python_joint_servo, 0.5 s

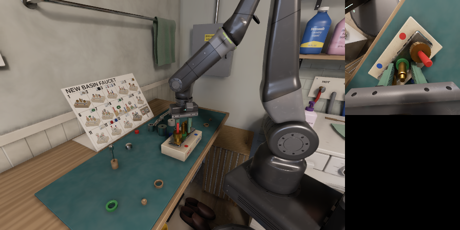R joints -36 24 110 0 46 55, 383 153 90, 0 0 -100, 33 94 0, 39. Torso joints 485. Base. Camera -89 521 441, 76 -50 -42, -55 -83 0
arm.servo_j([-0.624, 0.411, 1.925, 0.002, 0.808, 0.964])
arm.gripper.move(0.039)
torso.move(0.485)
base.move(0.000, 0.000, 0.000)

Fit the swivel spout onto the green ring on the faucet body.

arm.servo_j([-0.593, 0.341, 1.786, 0.015, 1.012, 0.979])
arm.gripper.move(0.042)
